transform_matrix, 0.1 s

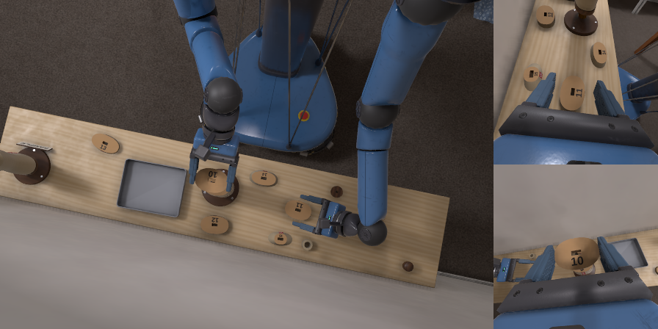R 454 -108 340, 77 0 -64, 0 -100 0, 76. L 479 146 70, -7 -76 -64, -100 9 0, 70. Base. Camera 490 -17 1389, -8 -2 -100, -20 98 0
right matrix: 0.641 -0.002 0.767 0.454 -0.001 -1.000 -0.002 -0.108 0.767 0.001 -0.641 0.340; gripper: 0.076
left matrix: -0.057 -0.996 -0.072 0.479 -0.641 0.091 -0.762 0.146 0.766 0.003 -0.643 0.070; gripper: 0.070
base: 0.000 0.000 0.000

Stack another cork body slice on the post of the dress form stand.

right matrix: 0.649 -0.002 0.761 0.458 0.001 -1.000 -0.003 -0.106 0.761 0.002 -0.649 0.331; gripper: 0.060
left matrix: -0.057 -0.996 -0.072 0.479 -0.641 0.092 -0.762 0.143 0.765 0.003 -0.644 0.055
